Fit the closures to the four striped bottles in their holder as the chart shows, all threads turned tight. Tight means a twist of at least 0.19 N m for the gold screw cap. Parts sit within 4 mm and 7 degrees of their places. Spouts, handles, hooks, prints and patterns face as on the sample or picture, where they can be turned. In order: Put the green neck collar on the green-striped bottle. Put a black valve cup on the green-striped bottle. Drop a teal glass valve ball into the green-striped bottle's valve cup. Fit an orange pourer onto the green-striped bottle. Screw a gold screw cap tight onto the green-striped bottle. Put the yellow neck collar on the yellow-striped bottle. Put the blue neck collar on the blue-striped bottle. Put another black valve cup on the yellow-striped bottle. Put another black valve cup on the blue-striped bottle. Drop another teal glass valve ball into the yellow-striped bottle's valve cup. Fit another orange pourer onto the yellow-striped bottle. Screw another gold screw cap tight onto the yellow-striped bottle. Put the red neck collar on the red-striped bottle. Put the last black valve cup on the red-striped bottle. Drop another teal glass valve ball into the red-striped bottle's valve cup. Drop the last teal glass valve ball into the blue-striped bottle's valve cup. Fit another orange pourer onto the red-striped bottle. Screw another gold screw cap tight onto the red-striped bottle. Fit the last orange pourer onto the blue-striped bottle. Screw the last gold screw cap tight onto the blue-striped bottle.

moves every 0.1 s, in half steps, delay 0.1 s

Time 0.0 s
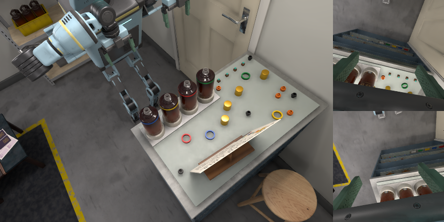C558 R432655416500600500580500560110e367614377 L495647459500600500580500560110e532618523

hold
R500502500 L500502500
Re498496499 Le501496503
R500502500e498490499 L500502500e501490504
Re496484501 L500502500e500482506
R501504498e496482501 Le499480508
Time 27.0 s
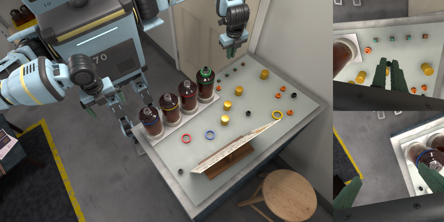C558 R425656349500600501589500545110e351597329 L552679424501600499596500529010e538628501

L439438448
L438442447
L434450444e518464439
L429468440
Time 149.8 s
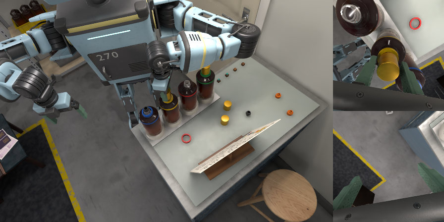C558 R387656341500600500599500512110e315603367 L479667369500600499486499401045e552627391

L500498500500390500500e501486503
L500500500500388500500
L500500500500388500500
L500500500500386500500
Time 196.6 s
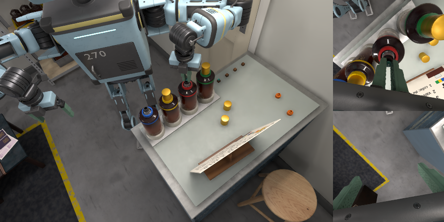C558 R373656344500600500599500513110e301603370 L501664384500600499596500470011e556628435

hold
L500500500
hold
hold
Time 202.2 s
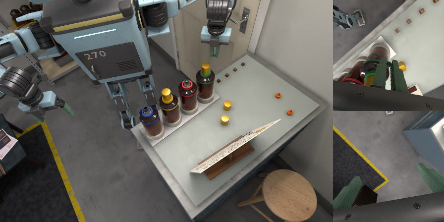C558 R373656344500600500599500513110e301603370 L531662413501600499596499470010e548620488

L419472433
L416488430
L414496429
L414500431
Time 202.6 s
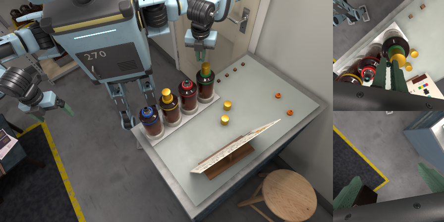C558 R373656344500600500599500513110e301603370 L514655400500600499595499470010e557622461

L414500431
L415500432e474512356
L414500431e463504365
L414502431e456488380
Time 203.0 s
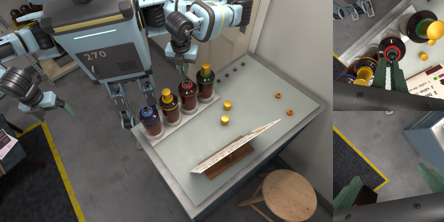C558 R373656344500600500599500513110e301603369 L496655385500600500596500471010e555627428

L415502433e450472397
L417508434e445478406
L417512432e441480413
L421522433e439482423
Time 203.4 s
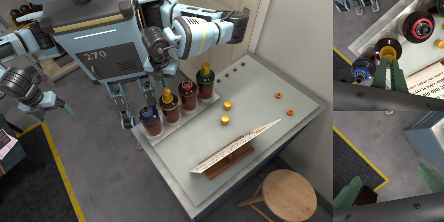C558 R373656344500600500599500513110e301603370 L477656370500600500596500470010e544623403

L424522437e437490430
L436518447e445500444
L453516463e458506461
L477512482
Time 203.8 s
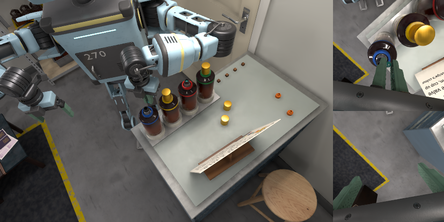C558 R373656344500600500599500513110e301603370 L462659358500600500596500470010e530620388

L494502494
hold
hold
L500508500
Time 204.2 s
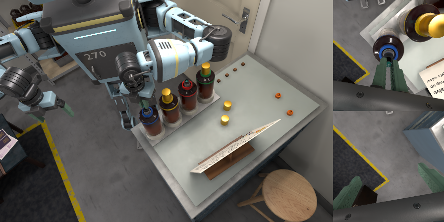C558 R373656344500600500599500513110e301603370 L458661354500600499596500470010e528621385

L500516500
L501516503
L501512503500500500513
L500508500
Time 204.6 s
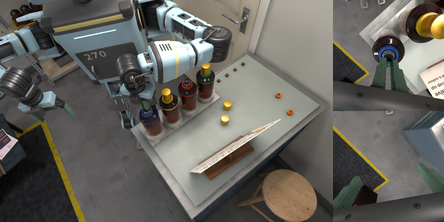C558 R373656344500600500599500513110e301603370 L458663354500600499596500470010e528622385

hold
hold
L500500500
hold
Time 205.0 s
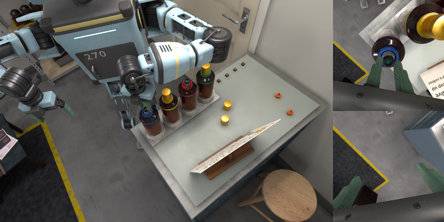C558 R373656344500600500599500513110e301603370 L458665355500600499596500470023e528623386

hold
L500496500
L504490499500500500506
L528480499
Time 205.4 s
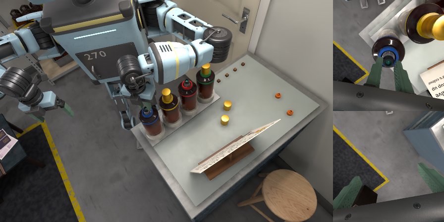C558 R373656344500600500599500513110e301603370 L458664355500600499596500470023e528623386

L557478500
L586490501
L602508503
L608520505
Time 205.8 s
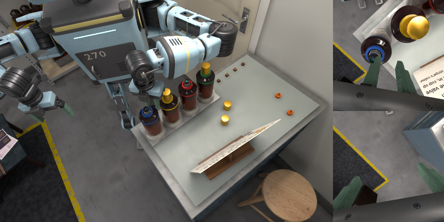C558 R373656344500600500599500513110e301603370 L469661354500600499596500470029e535622392

L606524506e554510577
L605526508e548506577
L604526510
L605530514
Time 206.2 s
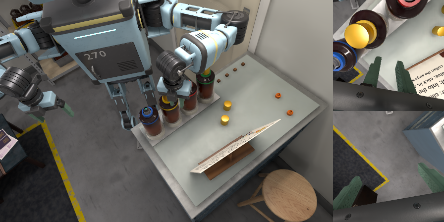C558 R373656344500600500599500513110e301603370 L492666355499600499595500470029e547625409

L607530515
L604532516
L604530518
L603530520
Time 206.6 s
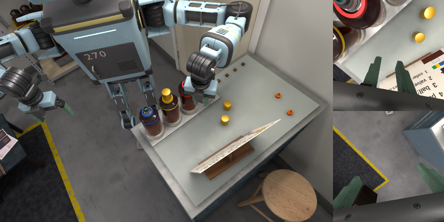C558 R373656344500600500599500513110e301603370 L515672359500600499595500470029e554627425

L603532520
L604532522
L601530526
L601532527
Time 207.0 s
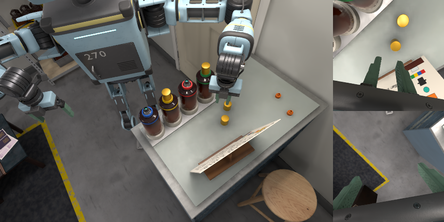C558 R373656344500600500599500513110e301603370 L538679363499600499595500470029e557628438

L600532529
L599534531
L599534533
L599534533
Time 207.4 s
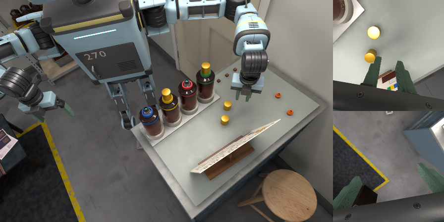C558 R373656344500600500599500513110e301603370 L557685368499600499596500470029e558628447

L596534534
L595536538
L597538539
L594540540
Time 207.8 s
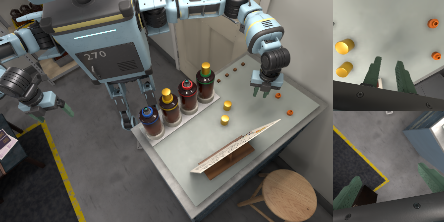C558 R373656344500600500599500513110e301603370 L580694377499600499596500470029e558628450

L592542541
L587546542
L580548539
L560546529
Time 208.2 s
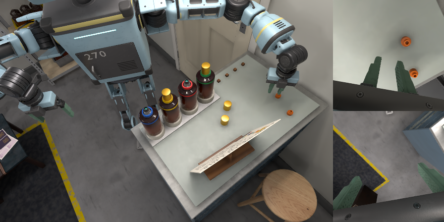C558 R373656344500600500599500513110e301603370 L600703385499600499596501470029e557630448

L537538517e496510473
L516522508
hold
L499502502
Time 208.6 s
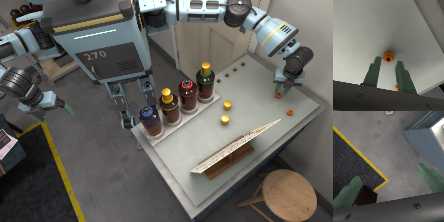C558 R373656344500600500599500513110e301603370 L610711390499600499596500470029e557633442

hold
L500502500
L498510499
L498518499
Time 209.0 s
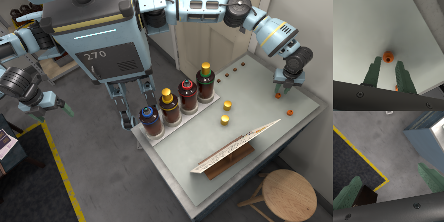C558 R373656344500600500599500513110e301603370 L610712390500600499596500470029e557633442

L500522500
L500520500
L500516500
hold
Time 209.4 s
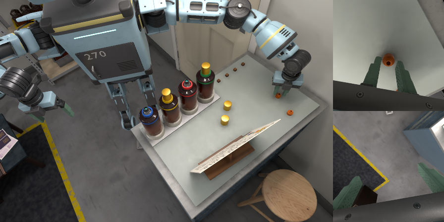C558 R373656344500600500599500513110e301603370 L609715390500600499596500471029e557635441

L500502500
hold
L500502500500500500471
hold
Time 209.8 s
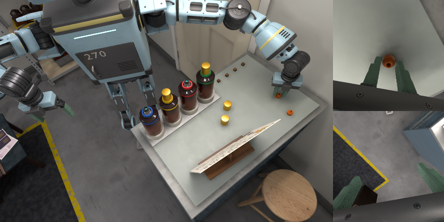C558 R373656344500600500599500513110e301603370 L609717390500600499596500471029e557635440

hold
hold
hold
hold
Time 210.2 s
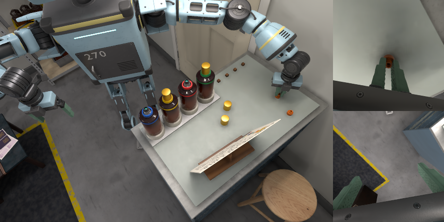C558 R373656344500600500599500513110e301603370 L609717390500600499596500470012e557635440

hold
hold
L492482499
L479460499
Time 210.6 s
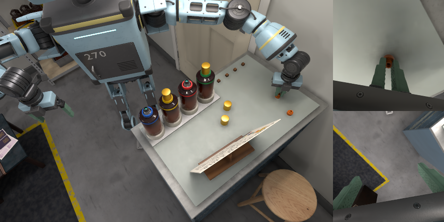C558 R373656344500600500599500513110e301603370 L609717390500600499596500470012e557635440

L456442498
L434436497
L420434494
L413438494
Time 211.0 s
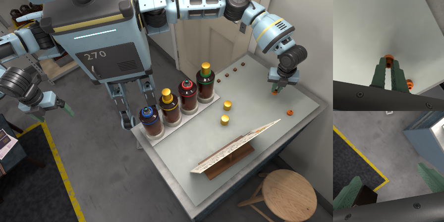C558 R373656344500600500599500513110e301603370 L601706389500600499596499470012e557629451

L409440495
L407442494
L405444493
L405446493
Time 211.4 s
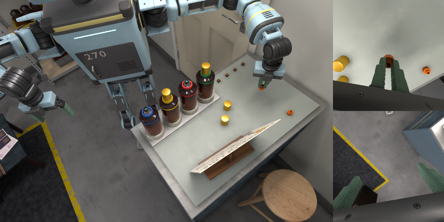C558 R373656344500600501599500513110e301603370 L582693388501600499596499470012e557625461

L403448493
L405448495e499506510
L403448495e500506500
L403448493
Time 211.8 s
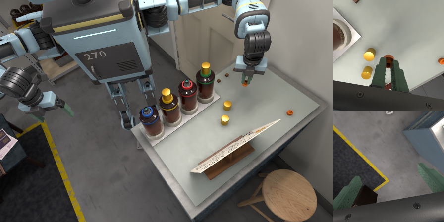C558 R373656344500600500599500513110e301603370 L561681388501600499596499470012e556624466

L403452493
L401450492
L403450493
L403454493
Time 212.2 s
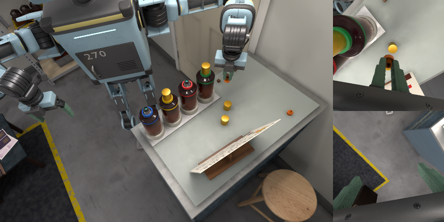C558 R373656344500600500599500513110e301603370 L543671387501600499596499470012e557624462

L399458493
L399464493
L397472493
L401480492
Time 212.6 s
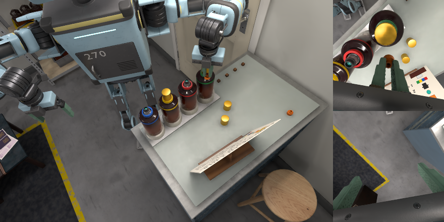C558 R373656344500600500599500513110e301603370 L519661385501600499596499470012e558624450

L419488496
L444494498
L469498498
hold
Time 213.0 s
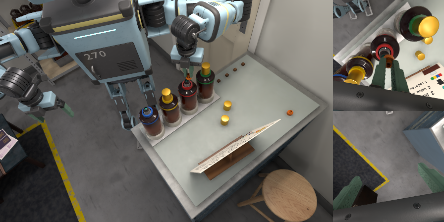C558 R373656344500600500599500513110e301603370 L502658384500600499596499470012e556625435

L500500500
hold
hold
L501510498
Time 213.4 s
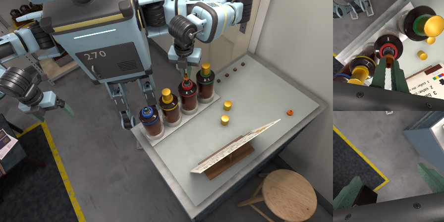C558 R373656344500600500599500513110e301603370 L501657384500600499596500470012e556625434

L500520500
L500520500
L500516500
L500512500
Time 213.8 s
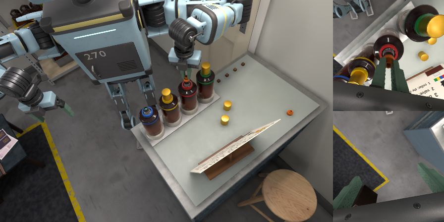C558 R373656344500600500599500513110e301603370 L500660384500600499596500470012e556625435

L500510500
L500506500
hold
hold
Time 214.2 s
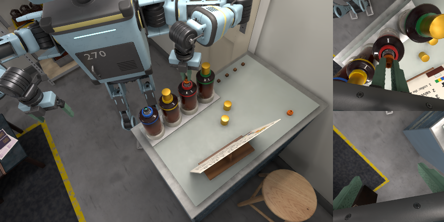C558 R373656344500600500599500513110e301603370 L501663384500600499596500470012e556626435

L500510500
L500518500
L500524500
L500530500
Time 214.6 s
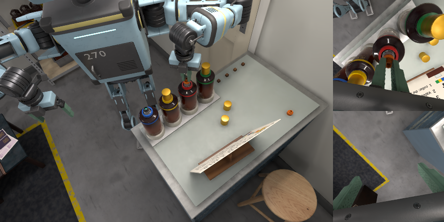C558 R373656344500600500599500513110e301603370 L500664384500600499596500470012e556626436

L500534500e501500504
hold
L502520501
L502506501
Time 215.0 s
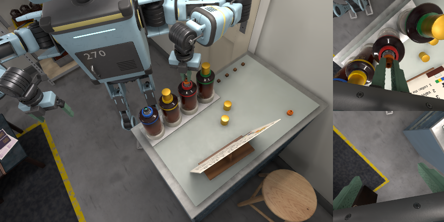C558 R373657344500600501599500513110e301603370 L500664384500600499596499470012e556625436

L500502500
hold
hold
hold
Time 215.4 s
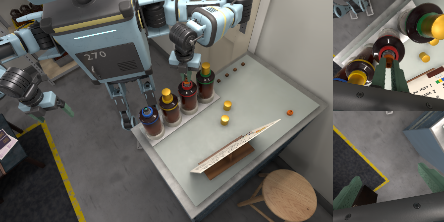C558 R373656344500600501599500513110e301603369 L500664384500600499595500470012e556625436

L500500500500500500513
hold
hold
L500498500
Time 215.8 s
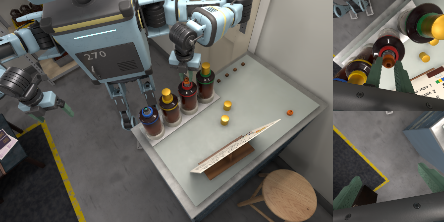C558 R373656344500600500599500513110e301603370 L500664384500600499595500470025e556625436

L500486500
L504476499500500500526
L524472498500498500500
L548476495502496501500
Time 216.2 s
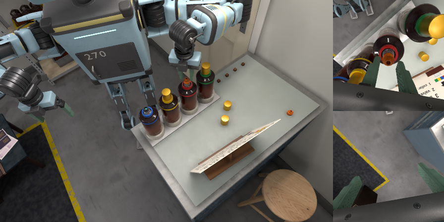C558 R373656344500600500599500513110e301603370 L501661384500600499595500470039e556625436

L572494493500494500500
L585516493500494500500
L584540494500494500500
L578558494501492498500
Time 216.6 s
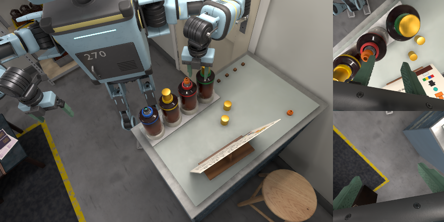C558 R373656344500600500599500513110e301603370 L514659383499600499597500474051e557625445

L570570494501492498500
L563574494500492500500
L559578494500494500500
L554580495498494499500
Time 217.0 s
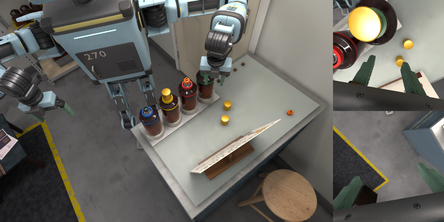C558 R373656344500600500599500513110e301603370 L530673381499600500598501480051e557625454

L553582494498492499500
L550584496501492498500
L544584496501494498500
L533580496498494499500
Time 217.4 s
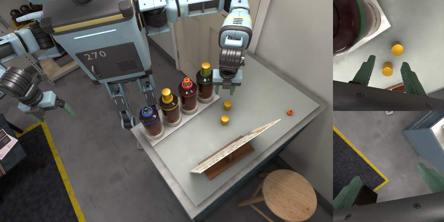C558 R373656344500600500599500513110e301603370 L540689380499600500599501484051e557626456

L522564499
L511546499
L504524499
hold
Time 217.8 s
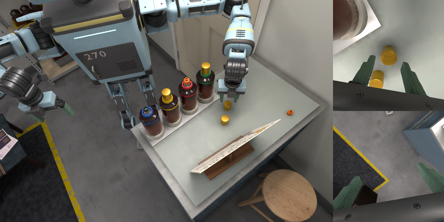C558 R373656344500600500599500513110e301603370 L547705380499600499599500487051e557628454

hold
hold
L500516500
L500536500
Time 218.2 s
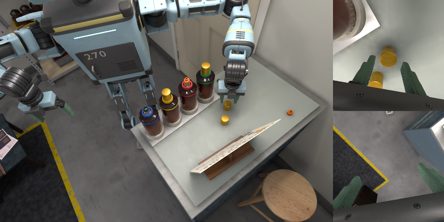C558 R373656344500600500599500513110e301603370 L547707380500600499599500487051e557628453

L500544500
L500542500
L500530500
L500518500
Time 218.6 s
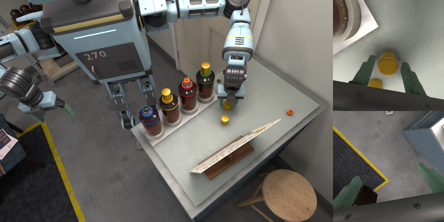C558 R373656344500600500599500513110e301603370 L547715379500600499599500487051e557630451

L500508500
hold
hold
L500500500500500500460
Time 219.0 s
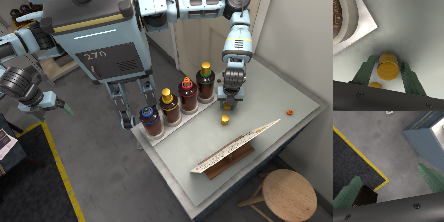C558 R373656344500600500599500513110e301603370 L547717379500600499599500487051e557631450

L500500500500500500460
L500500500500500500460
L500500500500500500464
hold
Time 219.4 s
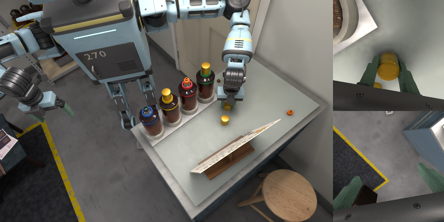C558 R373656344500600500599500513110e301603370 L547717379500600499599500487036e557631450

hold
L500476500500498500500
L500448500500494500500
L500420500500482500500
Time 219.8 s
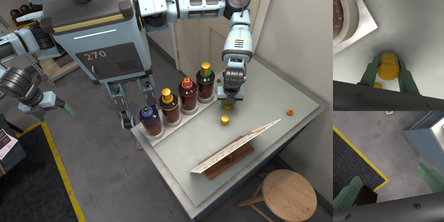C558 R373656344500600501599500513110e301603370 L547716379500600499599500488035e557631451

L499406502502470501500
L500398500502466501500
L500402500500466500500
L498400499500464500500
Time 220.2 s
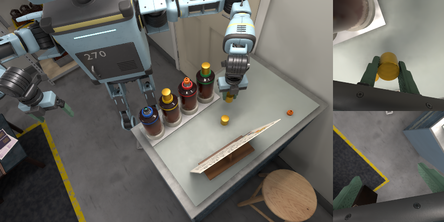C558 R373656344500600500599500513110e301603370 L547696380500600499600500507035e557626456

L500400500500464500500
L500400500502464501500
L494406500502466501500
L463428502500466500500
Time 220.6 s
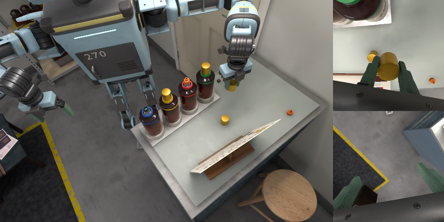C558 R373656344500600500599500513110e301603370 L547674380500600499594500533035e557624457

L430454506500464500500
L411468508500464500500
L403474507502464501500
L401478507502464501500
